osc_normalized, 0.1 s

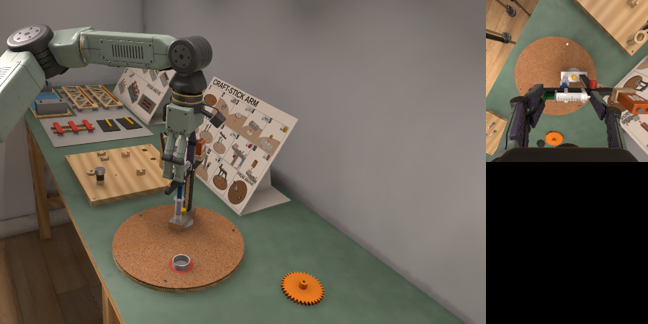R 626 -135 166, 0 0 -100, 93 36 0, 79. Base. Camera 82 -665 560, 74 51 -44, 61 -78 13

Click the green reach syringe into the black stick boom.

[0.000, 0.000, 0.000, 0.000, 0.000, 0.000, -0.15, 0.000, 0.000, 0.000]
